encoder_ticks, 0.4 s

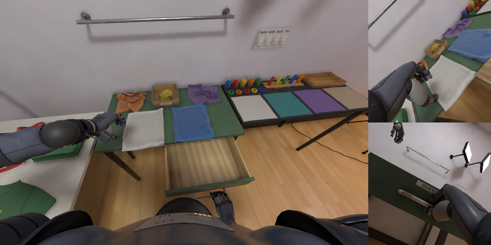R joints -18 33 -67 69 -128 -80 158, 226 -154 701, 80 33 -49, 50 8 86, 0, tips 16 43 123, 21 51 125, 4 43 122, -12 45 119, -27 55 108. L joints 107 87 -124 140 36 -49 64, 431 282 1012, 17 -3 -98, -97 17 -17, 45, tips 15 -17 124, 21 -76 125, 4 -77 125, -12 -76 121, -28 -79 109. Torso joints 753. Base. Head 0 52. Camera 126 1 1457, 62 0 -79, 0 -100 0
1849,2422,1288,2832,588,1134,3847,0,16,43,123,21,51,125,4,43,122,-12,45,119,-27,55,108,3264,3040,640,3643,2452,1486,2772,45,15,-17,124,21,-76,125,4,-77,125,-12,-76,121,-28,-79,109,753,0,0,2048,2048,2640

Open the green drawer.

1835,2424,1283,2829,584,1115,3845,0,19,69,110,19,28,113,5,38,120,-11,44,119,-26,54,108,3265,3040,640,3645,2452,1485,2773,45,15,-17,124,21,-76,125,4,-77,125,-13,-76,122,-28,-79,109,753,0,0,2048,2049,2639
